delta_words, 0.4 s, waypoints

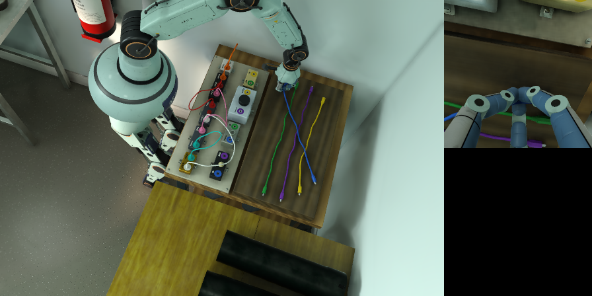R 344 1338 909, 0 100 0, 62 -1 78, 0, tips 0 -5 147, 5 3 147, -6 5 148. Base. Camera 2196, 7 90 43, 100 -8 0

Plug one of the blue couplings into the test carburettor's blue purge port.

R left 1 down 16 away 6 tipaway 0 open 30t500522485i473484477m529482475 B500500500
